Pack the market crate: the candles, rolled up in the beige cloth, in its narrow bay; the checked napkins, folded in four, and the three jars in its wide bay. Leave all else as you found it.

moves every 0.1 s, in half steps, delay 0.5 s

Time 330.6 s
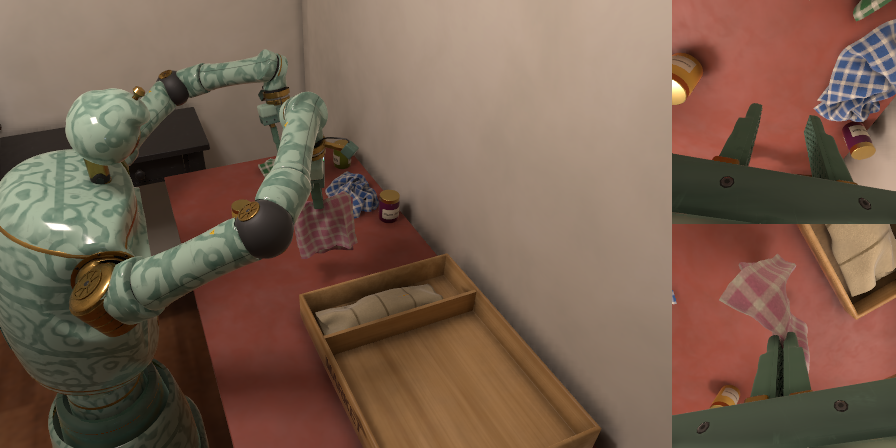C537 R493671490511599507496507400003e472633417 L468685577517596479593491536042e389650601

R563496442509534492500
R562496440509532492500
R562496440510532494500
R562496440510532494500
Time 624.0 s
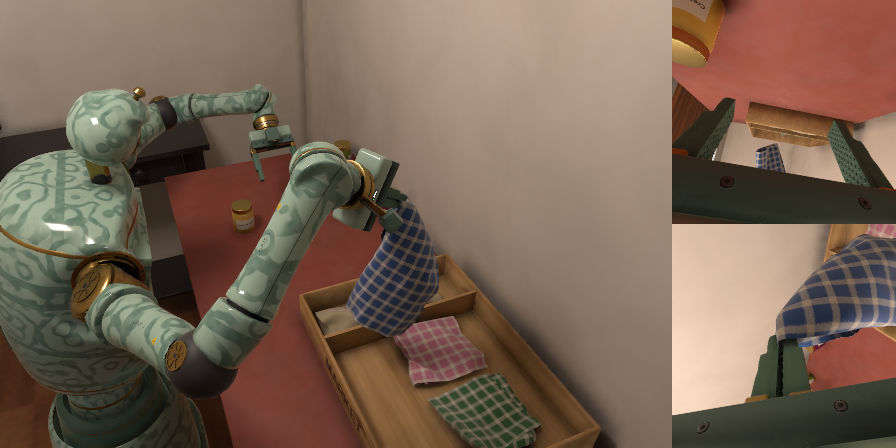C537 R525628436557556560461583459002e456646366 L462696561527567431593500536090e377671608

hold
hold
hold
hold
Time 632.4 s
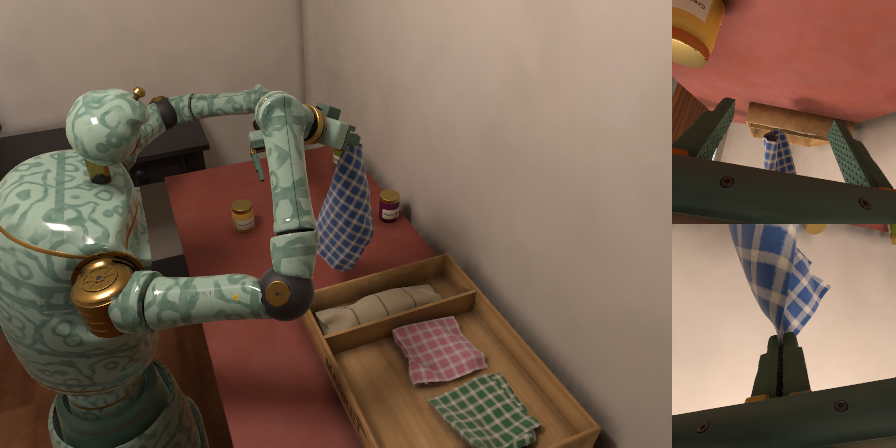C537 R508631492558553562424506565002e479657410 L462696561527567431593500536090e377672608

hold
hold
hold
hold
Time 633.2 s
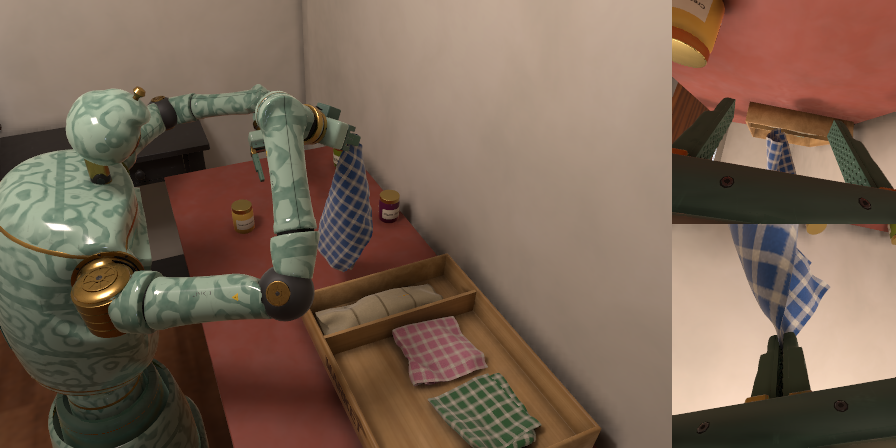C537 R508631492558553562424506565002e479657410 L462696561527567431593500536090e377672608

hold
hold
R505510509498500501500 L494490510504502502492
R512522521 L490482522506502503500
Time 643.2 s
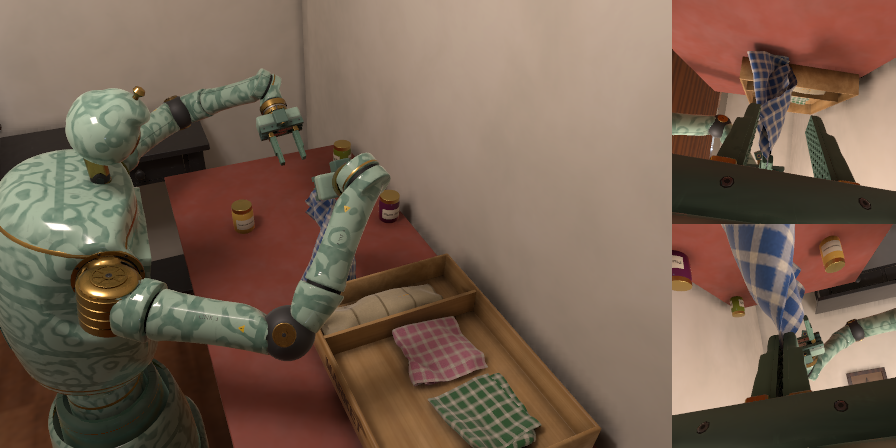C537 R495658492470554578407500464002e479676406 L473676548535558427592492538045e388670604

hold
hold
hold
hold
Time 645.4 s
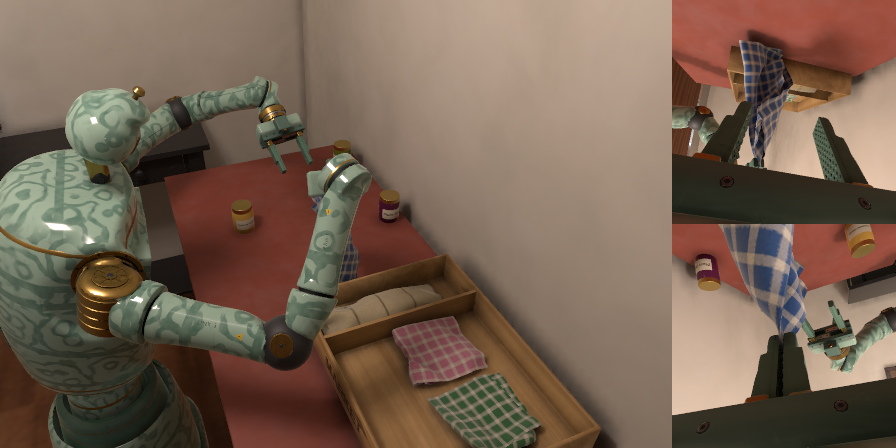C537 R496656493490554583401500488002e478679403 L476677539543558430587496549060e390670604

R503496501499520498500 L506502475498488501500
R503494501500522500500 L509502476498488501500
R503494501500522500500 L509502476497488502500
R503496501500520500500 L507500477498490501500
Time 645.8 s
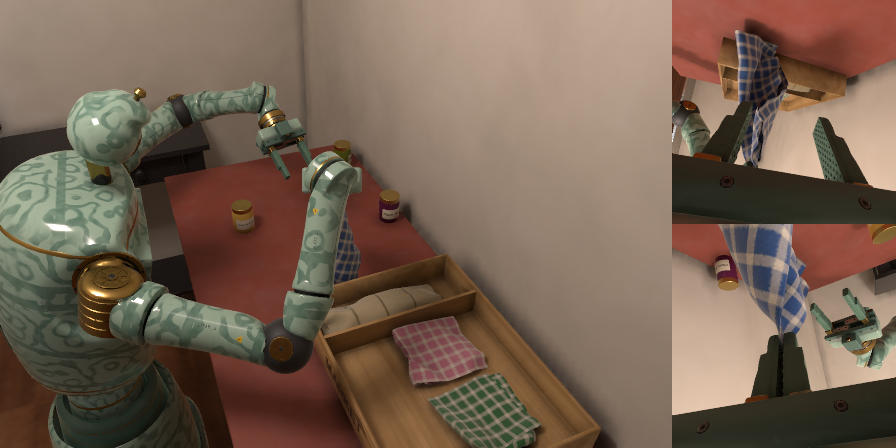C537 R497655493503554584400500504002e478679402 L478678534548558434582497557060e391668603

R503496501500512500500 L504500486498494501500
hold
L500500500
hold
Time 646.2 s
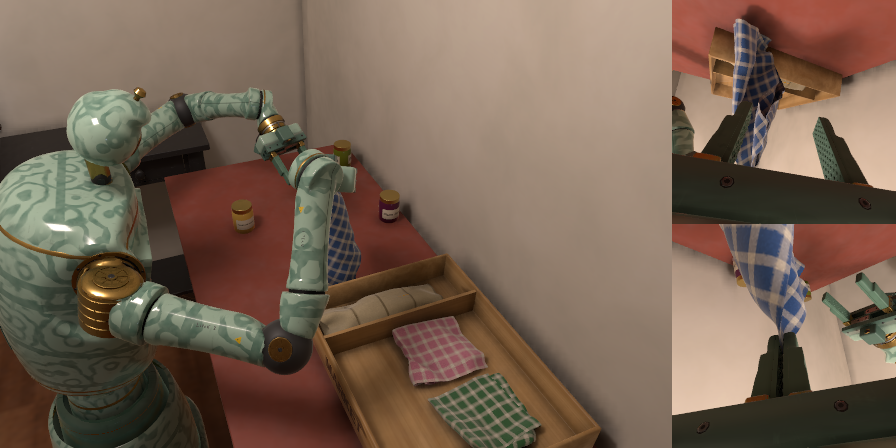C537 R498655493514554583401500517002e478679401 L480678530552557437578499562060e393667602

hold
hold
R499500498
hold
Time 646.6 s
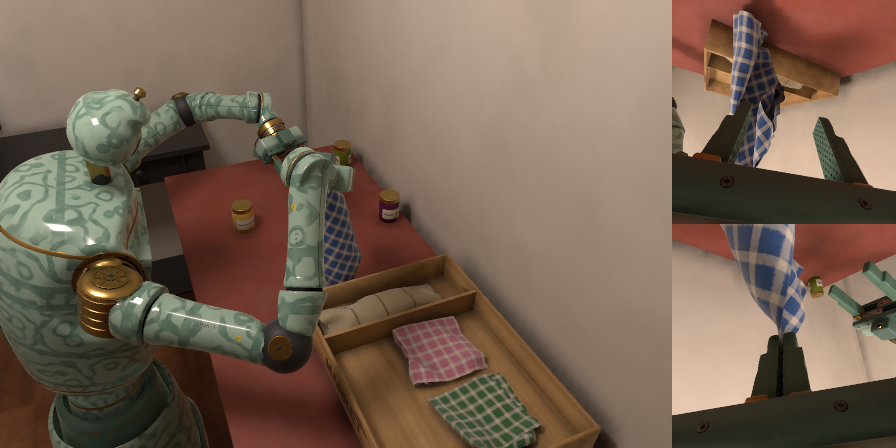C537 R499654494520555581403500524002e478678401 L481678528554557438576500565060e394666602

hold
hold
hold
hold
L508494486500500500492
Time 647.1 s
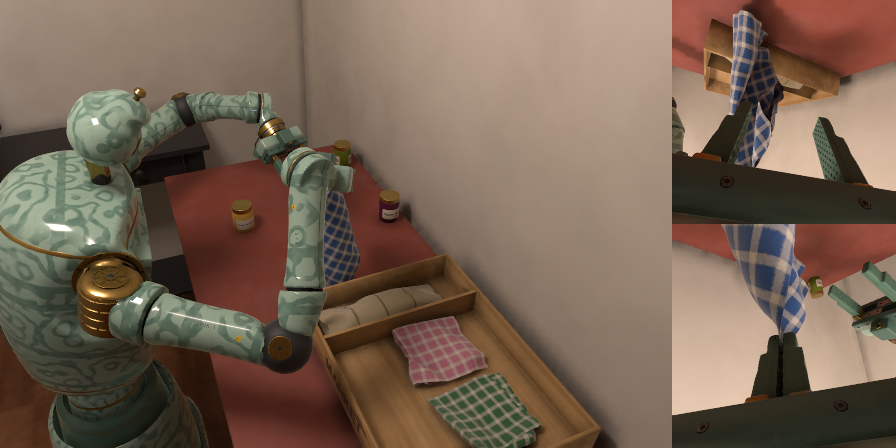C537 R499655494520555581403500524002e478678401 L481678528554557438576500565060e394666602

L516492472
L521490465502500499492
L522490466
L523488468500500500492
L521490469
L515498475500500500492
L512506481
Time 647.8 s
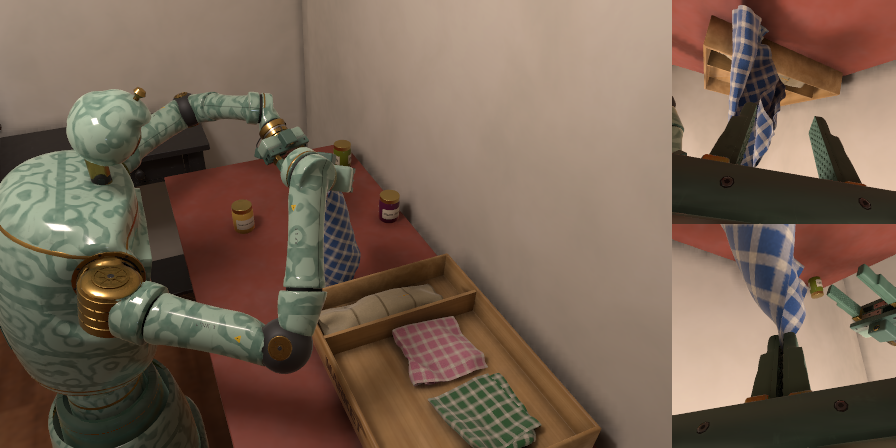C537 R499655493520555581403500524002e478678401 L483678524554557438576500565043e399665599

L511510487500498500496
L509512488
L509512488
L509510488
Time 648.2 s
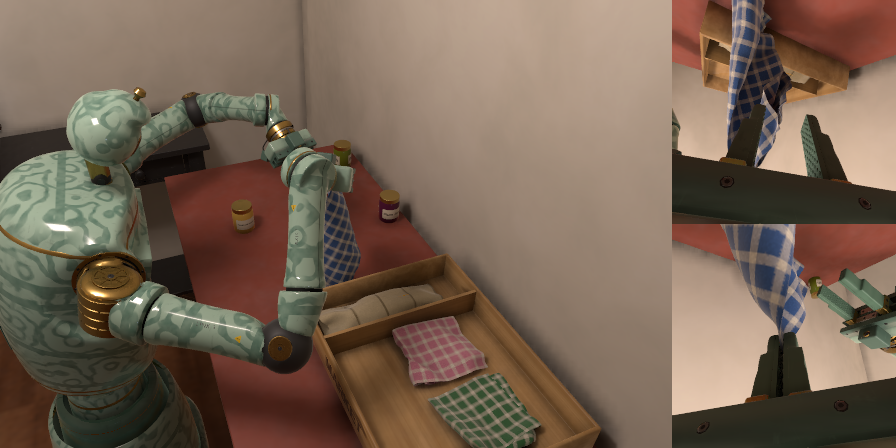C537 R499655493520555581403500524002e478678401 L488676517553557438576500565027e405663595

hold
L501500497
hold
hold
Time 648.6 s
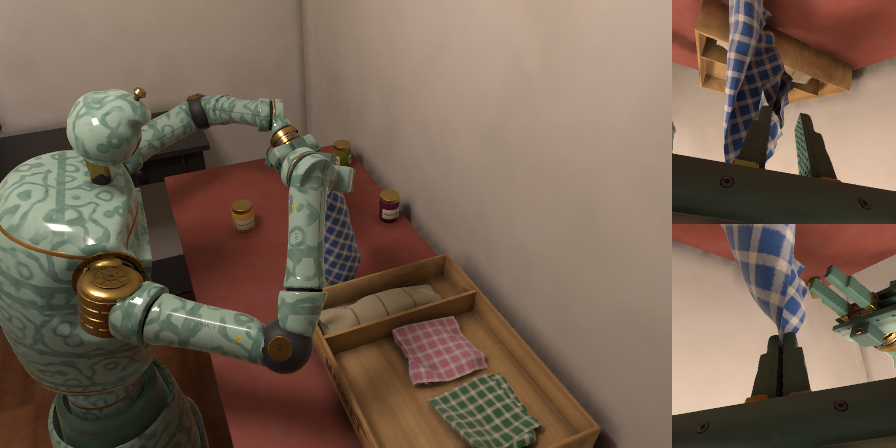C537 R499655493520555581403500524002e478678401 L490678515554558438575500566024e408664593

hold
L504504495
L509508488
L511512484
L510510485
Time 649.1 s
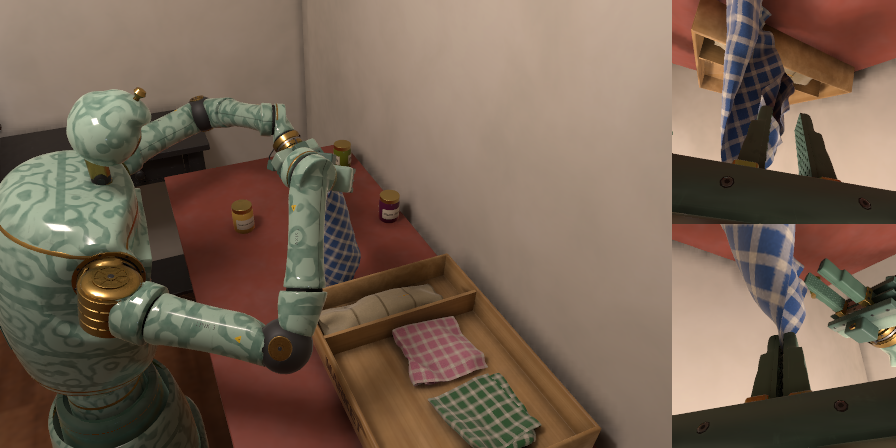C537 R499655493520555581403500524002e478678401 L492679513554558438575500566024e408665592

L509510488
L511510487
L511512487
L509510488
L505506493
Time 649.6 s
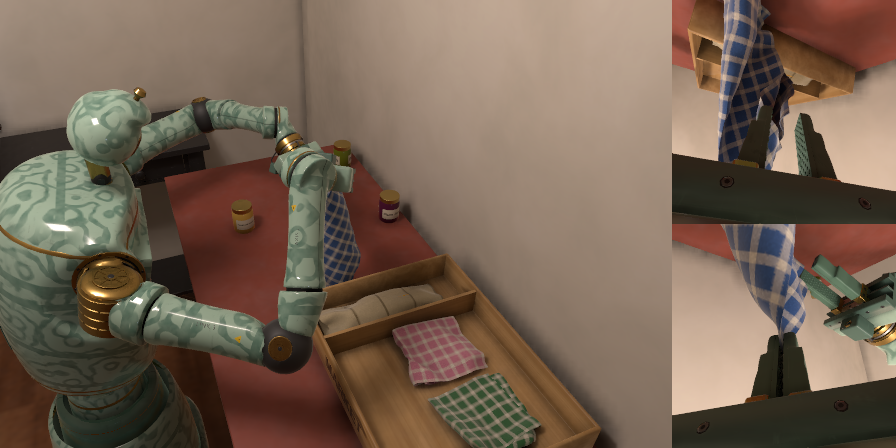C537 R499655493520555581403500524002e478678401 L494681511554558438575500566024e411666590

hold
hold
hold
L500498500500500500491
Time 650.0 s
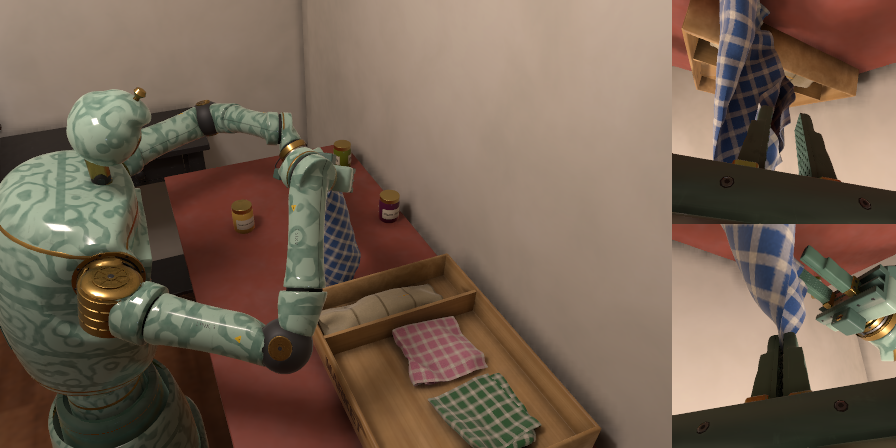C537 R499655493520555581403500524002e478678401 L496683509554558438575500566024e413667589

hold
L499498498
L499498498500500500494
hold
L500500500500500500497
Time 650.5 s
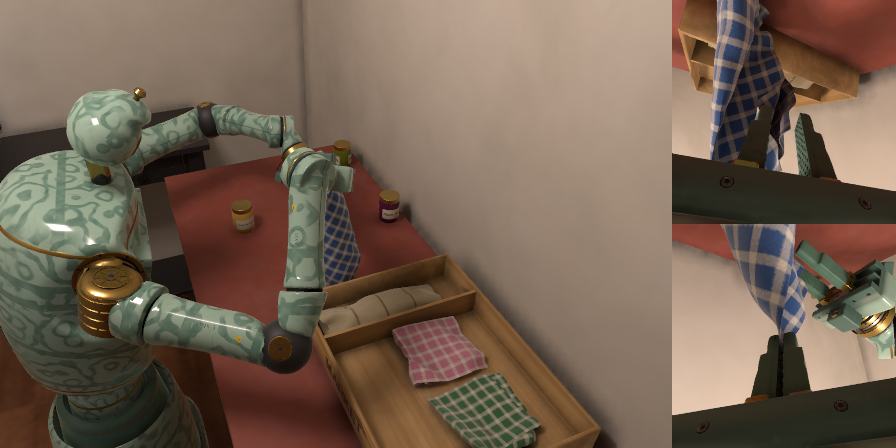C537 R499655493520555581403500524002e478678401 L496684508554558438575500566024e414667588

hold
L497498499499500498497
L497498499
hold
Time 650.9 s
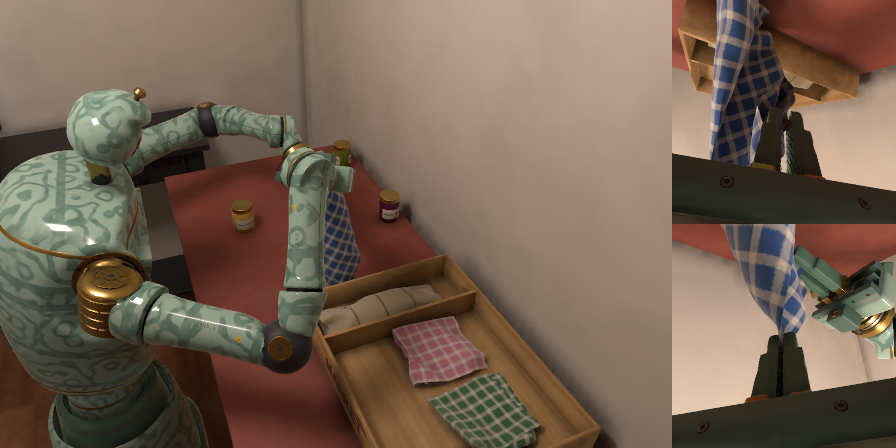C537 R499655493520555581403500524002e478678401 L497684508554558438575500566007e414667588

hold
hold
hold
hold
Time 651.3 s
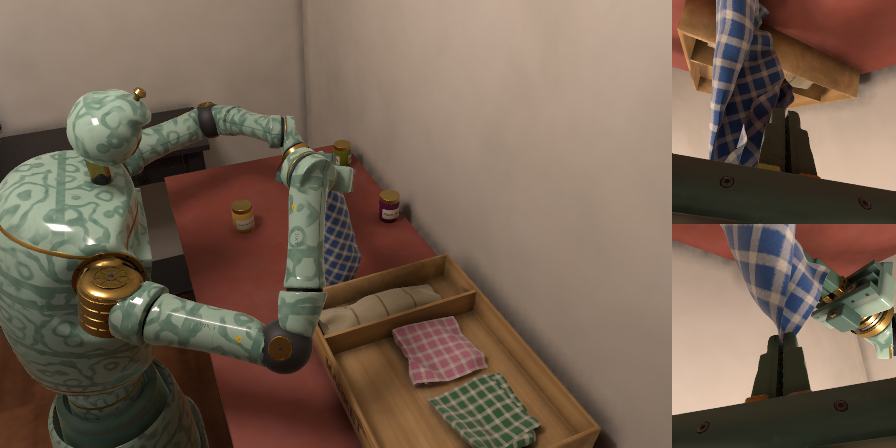C537 R499655493520555581403500524002e478678401 L497684508554557438575500566002e414667588

hold
hold
hold
hold
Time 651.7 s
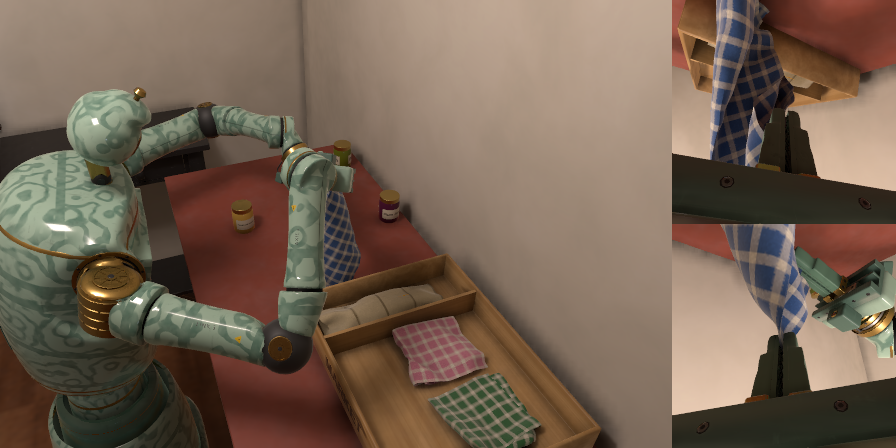C537 R499655493520555581403500524002e478678401 L497685508554557438575500566002e414667588

hold
R497502499 L498484513506506503500
R496506500500498500500 L496472525511512507500
R496506500 L495464531513516511500
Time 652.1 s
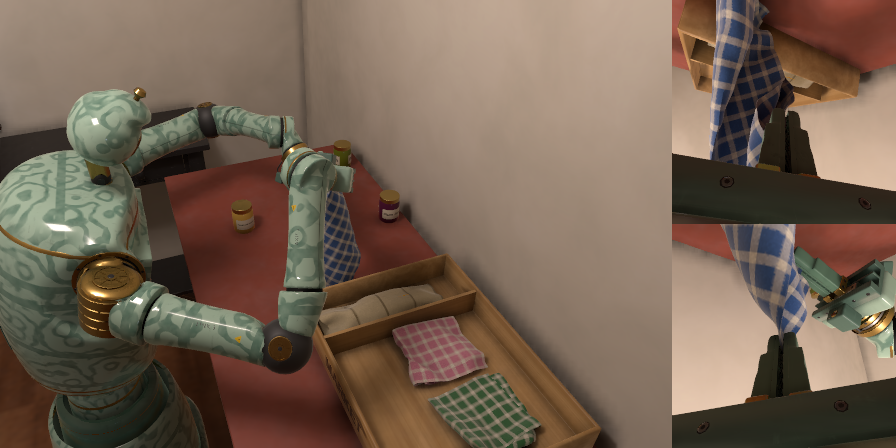C537 R499655493520555581403500524002e478678401 L497685508554557438575500566002e414667588

R497506502500496500500 L495466531513518511500
R497506502 L495464531515516510500e508460486
R496508500500496500500 L494464529517516509500e507458484
R494506501 L493464523523514503500e509454481
R492506502500496500500 L492464518530514499500
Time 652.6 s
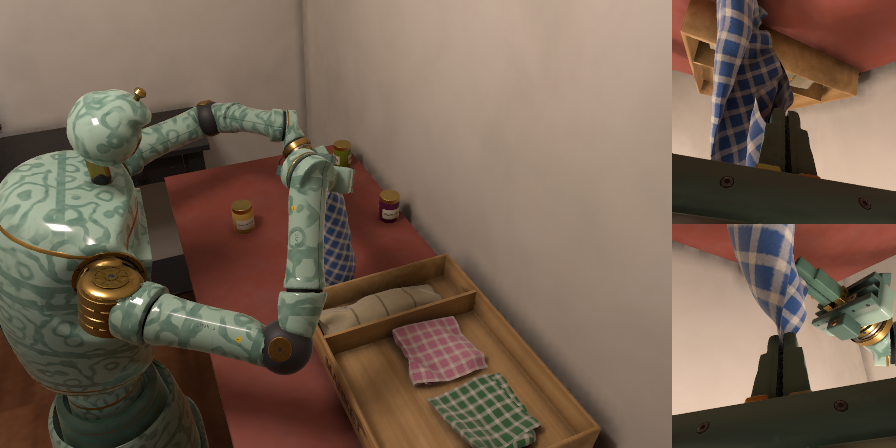C537 R498656494519555581403500523002e478679401 L496681511549562438579499562002e414664587

R491504505500496500500 L492466514535514496500
R491504505500496500500 L494466513536514495500
R491504505500496500500 L494464513534512494500
R491506505 L495464515534512494500
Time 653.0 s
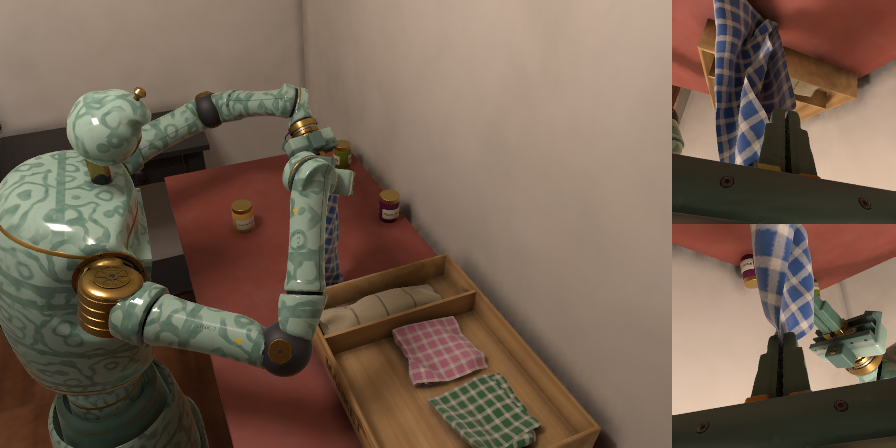C537 R498657494517555582402500521002e478680401 L495674517537571440586499552002e416656584

R490504503500496500500 L493466516535514493500
R490504503 L493466511535514496500
R491504505500498500500 L493472509531508498500
R493504504500498500500 L495480503528504500500
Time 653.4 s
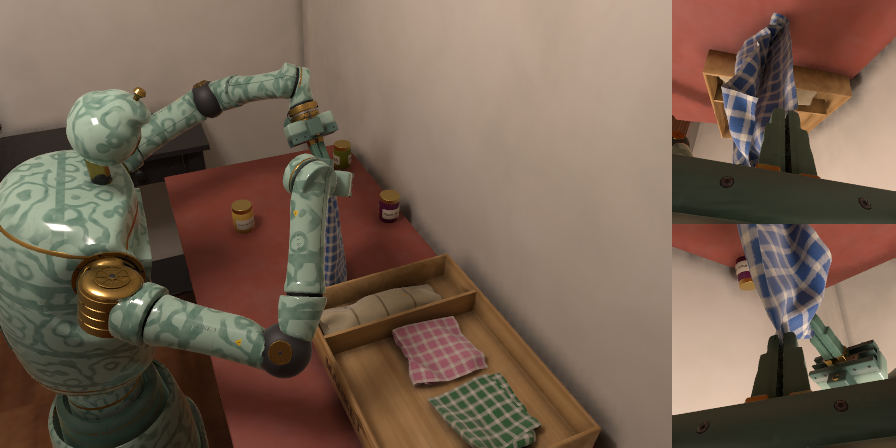C537 R497658495515555582402500518002e478681401 L494667521534583455590485541002e417646579

R495502503 L497486502526504501500
R494500501500498500500 L498486501524504502500
R492502502 L497486499524504502500
R493502504500498500500 L496484500524502502500
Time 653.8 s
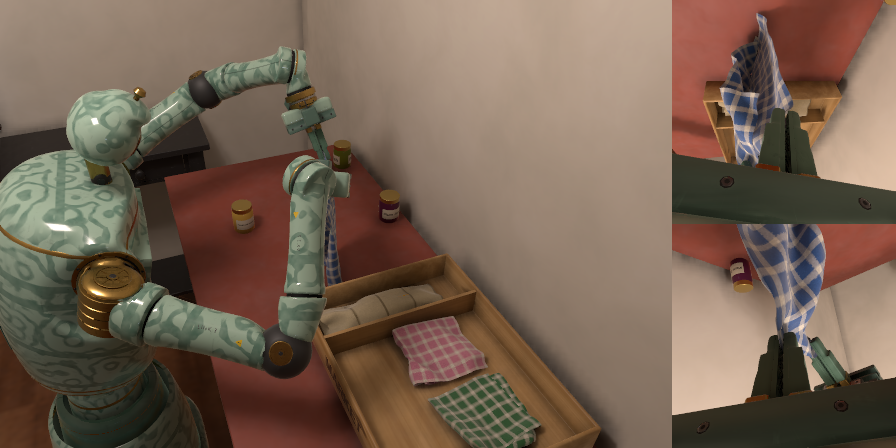C537 R495659496513555583401500516002e477682402 L493660523534589470592474528002e418639574

R495502503 L496484500524502502500
R495502503500498500500 L496484500524504502500
R494502501 L497486499524504502500
R494500501500498500500 L498484501524504502500
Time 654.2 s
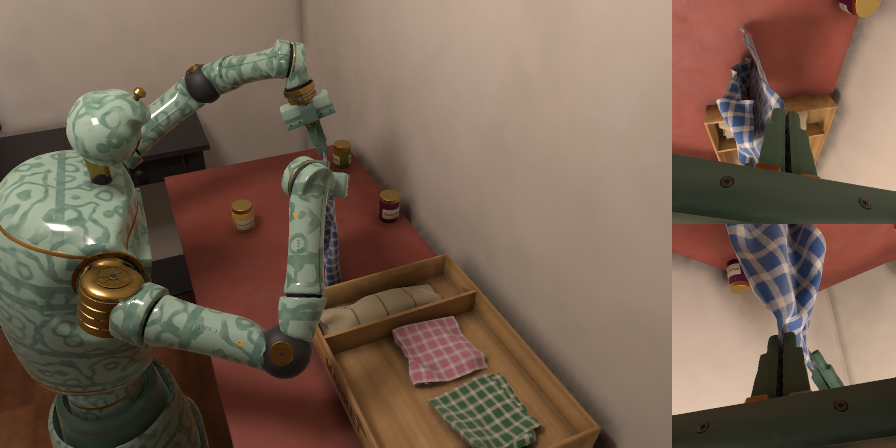C537 R494660497512555583401500515002e477683402 L493657524532594488593470519002e419632566

R494500501 L497486502524502502500
R495502503500498500500 L496486500526504501500
R495502503499498498500 L496484500526504501500
R495502503499498498500 L497484502524504502500
